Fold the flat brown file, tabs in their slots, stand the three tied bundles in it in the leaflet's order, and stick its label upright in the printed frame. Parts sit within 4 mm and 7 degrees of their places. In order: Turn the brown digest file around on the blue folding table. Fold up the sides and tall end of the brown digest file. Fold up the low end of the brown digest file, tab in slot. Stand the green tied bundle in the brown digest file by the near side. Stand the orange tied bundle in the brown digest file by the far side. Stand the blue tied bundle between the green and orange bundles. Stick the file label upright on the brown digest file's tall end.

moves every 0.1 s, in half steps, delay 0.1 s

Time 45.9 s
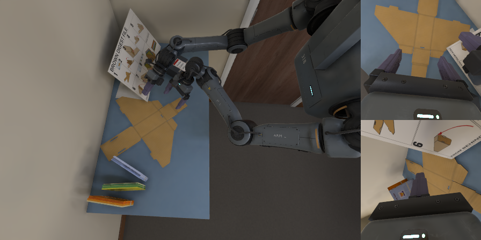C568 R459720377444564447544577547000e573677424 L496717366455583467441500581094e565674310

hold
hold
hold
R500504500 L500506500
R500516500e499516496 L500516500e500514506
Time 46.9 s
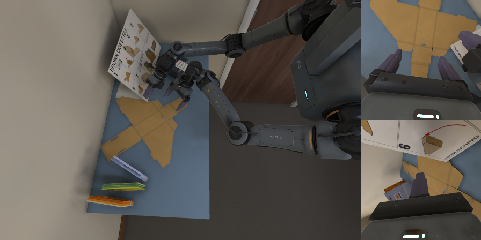C568 R459731377445564447544577547000e573687424 L496728366455583467441500581094e566684311

R500540500e500540500 L500538500e500540500
R500540500e498540499 L500538500e500540500
R500536500e498540499 L500536500e498540499
R500528500e499540502 L500530500e495536496
R500514500e499526502 Le495522496
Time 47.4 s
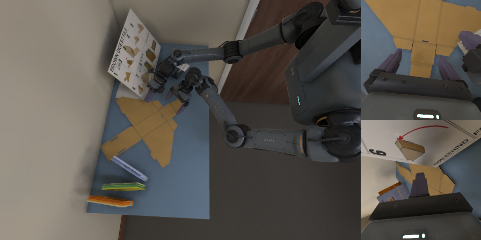C568 R459743377444564447544577547000e573699424 L496739366455583467441500581094e565695311

Re498508499
L498500499
hold
hold
hold
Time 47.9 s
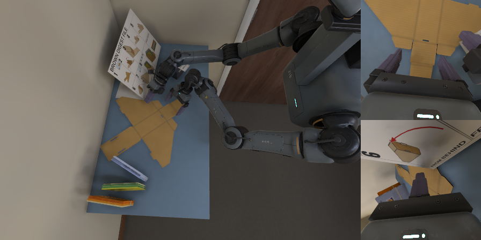C568 R459743377444564447544577547000e573700424 L496740366455583467441500581094e565696310

hold
hold
hold
hold
hold
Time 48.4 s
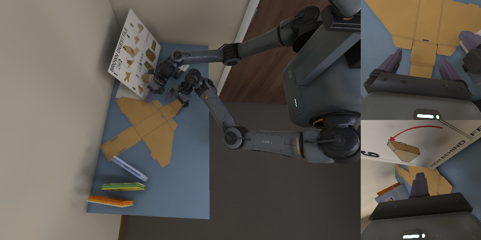C568 R459743377444564447544577547000e573700424 L496740366455583467441500581094e565696310

hold
hold
hold
hold
hold
